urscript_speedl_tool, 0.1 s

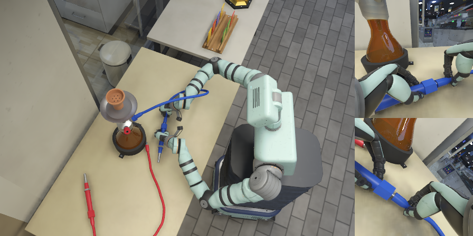R -61 1480 782, -1 100 -1, -95 -1 30, 9, tips 14 23 106, 18 43 106, 3 46 106. L -74 1478 684, 6 74 66, 100 0 -9, 15, tips 12 -23 104, 17 -50 105, 3 -51 106. Base. Camera 2260, 0 89 46, 100 0 0

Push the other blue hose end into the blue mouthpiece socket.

speedl(in_tool([0.049, -0.013, 0.001, 0.00, -0.01, 0.08]), a=5) # right
rq_move(255) # right
set_thumb([0.000, 0.000, 0.000]) # right
set_index([0.000, 0.000, 0.000]) # right
set_middle([0.000, 0.000, 0.000]) # right
speedl(in_tool([0.000, 0.000, 0.000, 0.00, 0.00, 0.00]), a=5) # left
rq_move(253) # left
set_thumb([0.000, 0.000, 0.000]) # left
set_index([0.000, 0.000, 0.000]) # left
set_middle([0.000, 0.000, 0.000]) # left
set_base([0.000, 0.000, 0.00])
